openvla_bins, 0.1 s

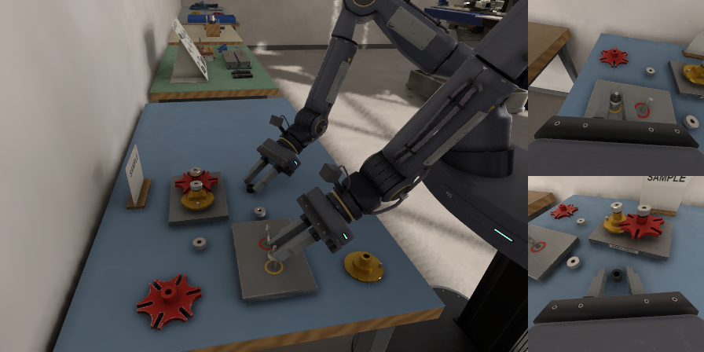R -28 19 799, -68 72 -14, -60 -44 67, 36. L 26 128 555, -82 57 7, -29 -52 81, 19. Camera 465, 2 -85 -53

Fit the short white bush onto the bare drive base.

127 129 128 128 128 128 82 128 130 129 128 128 128 0
